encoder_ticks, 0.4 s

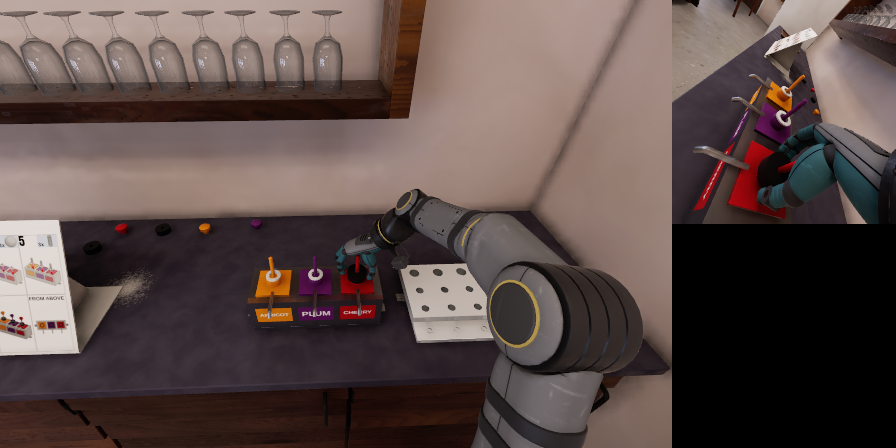R joints 28 22 32 97 28 53 -82, 498 91 140, 0 -1 -100, 37 93 -1, 50, tips 13 8 105, 18 70 106, 4 71 106. Torso joints 578. Base. Camera 25 155 662, 78 -3 -63, -4 -100 0
2368,2299,2415,3150,2365,2648,1109,50,13,8,105,18,70,106,4,71,106,578,0,0,2048

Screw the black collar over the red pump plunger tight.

2272,2568,2457,2773,2151,3090,767,40,13,13,105,18,65,106,4,66,106,578,0,0,2048
